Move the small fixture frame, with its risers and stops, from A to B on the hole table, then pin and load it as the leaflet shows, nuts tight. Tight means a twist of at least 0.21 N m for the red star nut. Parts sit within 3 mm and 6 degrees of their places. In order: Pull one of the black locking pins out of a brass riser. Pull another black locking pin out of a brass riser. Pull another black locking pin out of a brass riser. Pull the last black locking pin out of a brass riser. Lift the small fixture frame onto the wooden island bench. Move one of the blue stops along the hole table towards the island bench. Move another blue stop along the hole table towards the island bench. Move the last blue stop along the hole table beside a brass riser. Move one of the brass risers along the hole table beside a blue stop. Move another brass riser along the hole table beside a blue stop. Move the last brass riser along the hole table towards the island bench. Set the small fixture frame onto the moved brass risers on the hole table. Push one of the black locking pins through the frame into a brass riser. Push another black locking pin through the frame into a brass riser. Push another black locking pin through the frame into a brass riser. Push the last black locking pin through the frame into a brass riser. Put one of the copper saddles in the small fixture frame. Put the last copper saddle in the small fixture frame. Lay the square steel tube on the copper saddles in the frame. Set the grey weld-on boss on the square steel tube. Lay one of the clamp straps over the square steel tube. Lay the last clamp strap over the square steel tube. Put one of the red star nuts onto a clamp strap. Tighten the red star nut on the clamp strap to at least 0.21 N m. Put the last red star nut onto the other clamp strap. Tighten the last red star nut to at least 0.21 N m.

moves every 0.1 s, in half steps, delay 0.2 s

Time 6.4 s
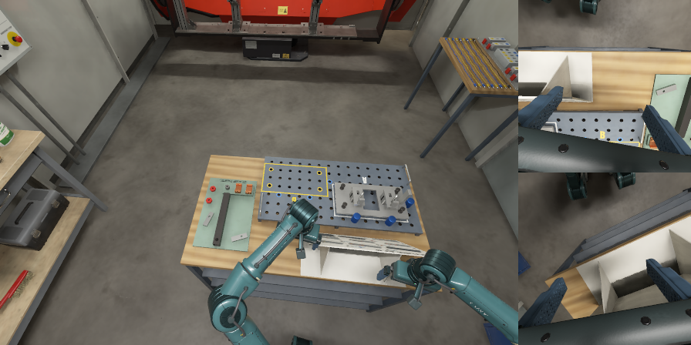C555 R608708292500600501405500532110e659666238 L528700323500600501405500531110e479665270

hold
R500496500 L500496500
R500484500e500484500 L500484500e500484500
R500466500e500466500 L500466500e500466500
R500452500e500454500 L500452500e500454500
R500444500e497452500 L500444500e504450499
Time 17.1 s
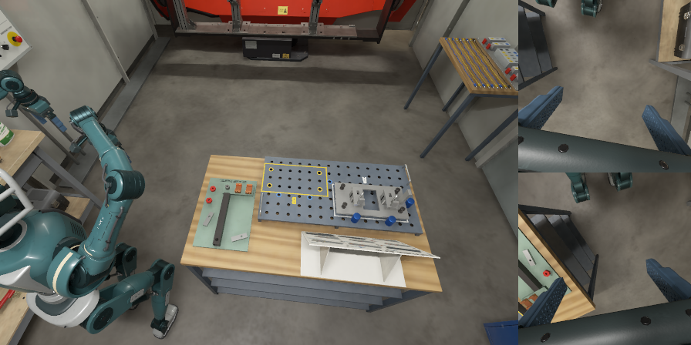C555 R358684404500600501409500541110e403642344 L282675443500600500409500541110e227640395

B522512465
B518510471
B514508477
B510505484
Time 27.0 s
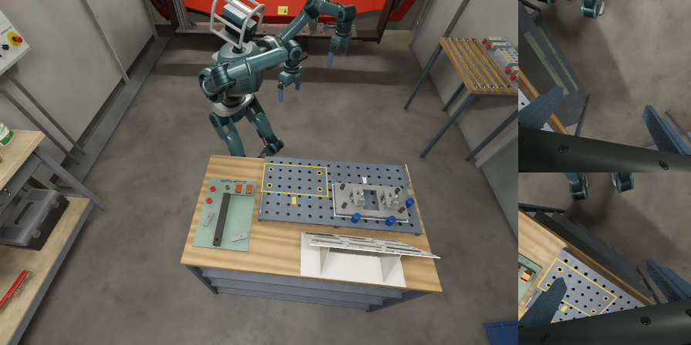C555 R534684494501600500571500570110e464642474 L598675551500600499571500570110e576640619

B526529471
B528531469
B530533467
B532535466
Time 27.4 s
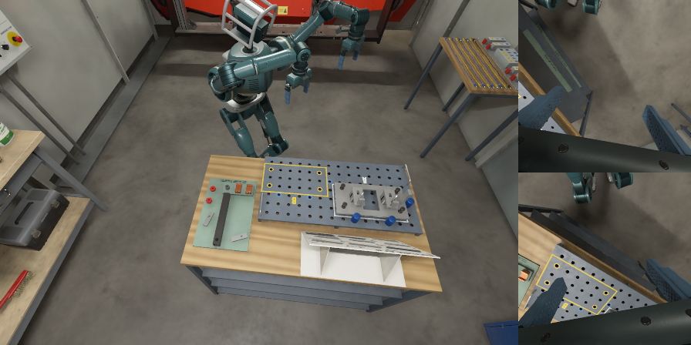C555 R542684490501600499576500565110e469642475 L610675543500600499576500565110e590640612

B533536465
B534537463
B535538462
B536539461
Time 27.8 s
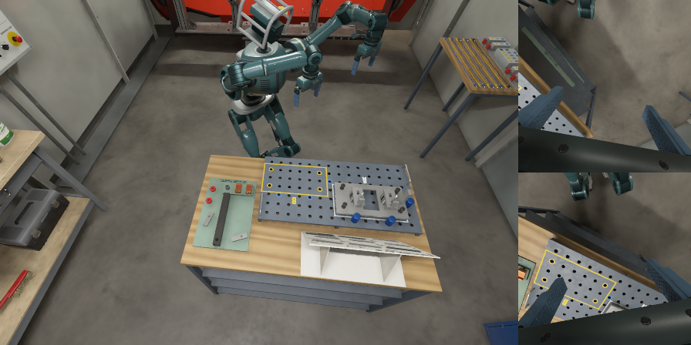C555 R552684484501600499582500557110e479642476 L625675529500600499582500557110e612640601

B536539461
B537540460
B537540460
B538541459
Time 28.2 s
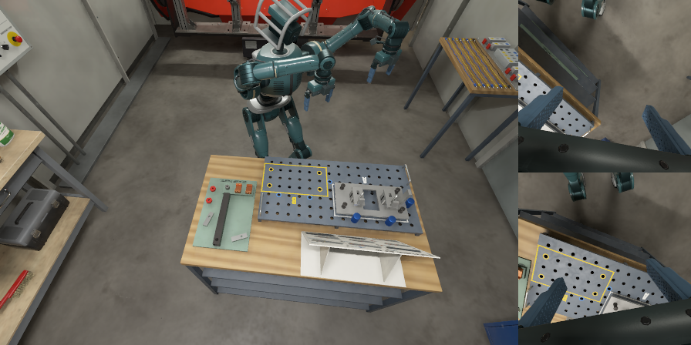C555 R564684475501600499588500547110e490642475 L641675512500600499588500548110e636640584

B538540459
B537540460
B536539461
B535538462
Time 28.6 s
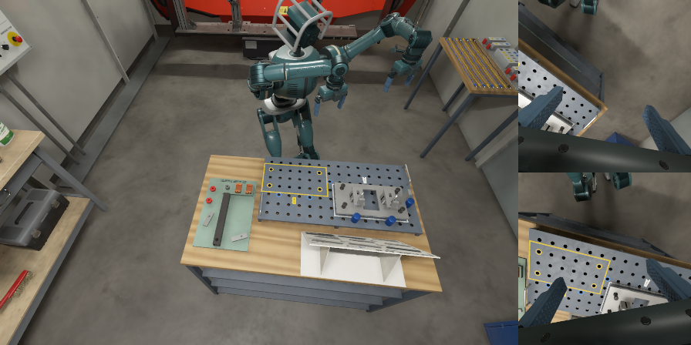C555 R574684464501600499593500537110e501642473 L656675492500600499593500537110e659640564

B535538462
B534537464
B533536464
B531534466
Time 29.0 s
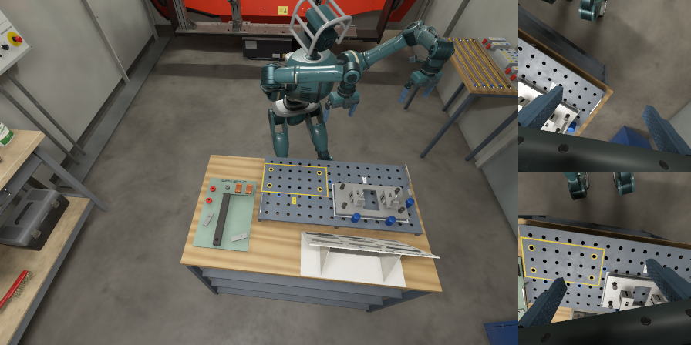C555 R583684453501600499597500526110e511642470 L667675472500600499596500526110e678640543

B529532468
B528530470
B526528472
B525527473
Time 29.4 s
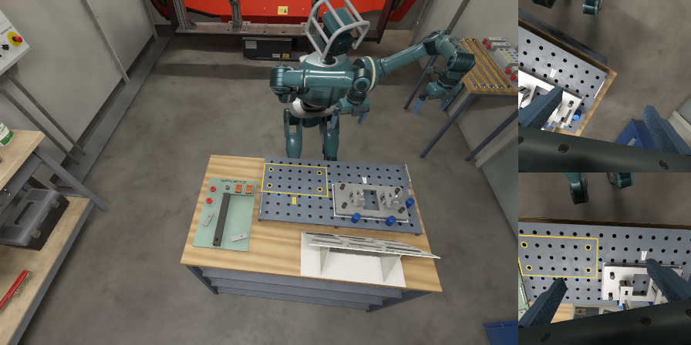C555 R590684442501600499599500516110e520642467 L675675452500600499599500516110e694640522

B522525475
B520523478
B517520481
B515517483
